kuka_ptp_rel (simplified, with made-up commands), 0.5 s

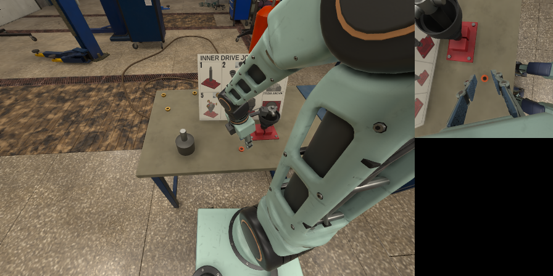R joints -19 5 -8 137 -33 38 -76, 371 -28 76, 15 -33 -93, -91 -41 0, 42. Torso joints 260. Base. Head 0 53. Camera -6 135 589, 61 0 -79, 0 -100 0

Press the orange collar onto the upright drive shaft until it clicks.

PTP_REL {A1 -0.54, A2 6.02, A3 -0.70, A4 1.20, A5 -4.57, A6 -6.31, A7 6.17}
